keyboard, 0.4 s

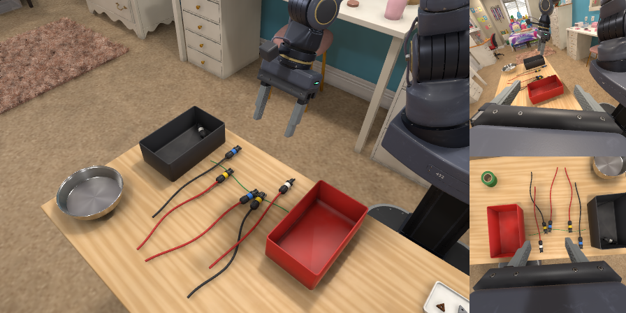R 75 448 524, -26 92 -28, -74 0 67, 70. L 335 377 204, -53 31 79, 85 26 46, 110. Camera 657, -1 72 69, 100 1 0

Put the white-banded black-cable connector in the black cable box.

esc
